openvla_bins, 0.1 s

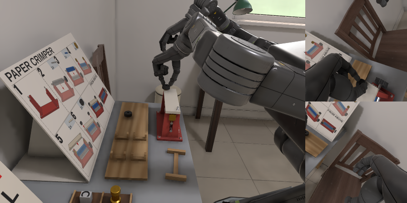R 89 -210 954, -7 89 44, -100 -6 -2, 58, tips 15 10 124, 24 83 126, 6 83 125, -10 40 66, -21 39 60. L 45 -67 790, -6 89 45, 82 30 -50, 4, tips 25 -31 123, 17 -57 124, 6 -44 65, -10 -43 57, -22 -41 52. Base. Camera 423, 7 -89 -45

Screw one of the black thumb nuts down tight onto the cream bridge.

128 128 128 128 128 128 156 128 128 128 128 128 128 128 128 128 128 128 128 128 128 128 128 128 127 128 124 126 52 128 130 129 128 125 129 128 128 128 128 128 126 128 128 126 128 128 128
